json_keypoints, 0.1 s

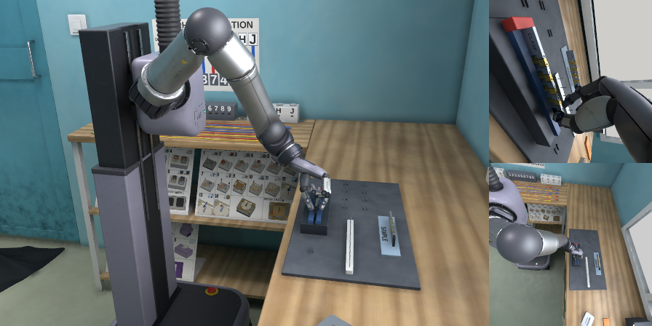R 473 -211 59, 13 -44 -89, 99 10 9, 2, tips 17 28 105, 18 50 105, 6 37 63, -8 34 56. Base. Camera 565 -1156 537, -25 90 -37, 97 26 -3
{"arm": {"points": [457.6, -157.9, 165.7, 461.8, -212.3, 58.2, 483.8, -210.2, 60.3], "thumb": [17.5, 28.3, 104.8], "index": [18.2, 49.5, 105.4], "middle": [5.5, 36.6, 62.5], "ring": [-8.4, 33.6, 55.8]}, "base": [0.0, 0.0, 0.000]}

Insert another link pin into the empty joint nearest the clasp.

{"arm": {"points": [458.2, -157.5, 173.9, 462.2, -211.8, 66.4, 484.6, -209.7, 68.5], "thumb": [17.7, 27.9, 104.7], "index": [18.2, 49.8, 105.4], "middle": [5.7, 36.6, 62.6], "ring": [-7.7, 33.6, 55.8]}}
